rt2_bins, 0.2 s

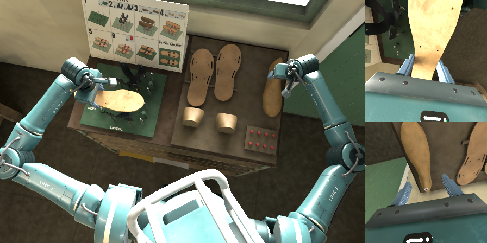R 637 -232 985, 24 4 -97, -3 100 3, 78. L 405 426 1043, -1 0 -100, -100 4 1, 55. Base. Camera 137 66 1951, 25 5 -97, 19 -98 0

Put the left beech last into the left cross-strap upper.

0 133 124 117 124 128 128 74 128 128 111 129 127 127 151 128 128 128
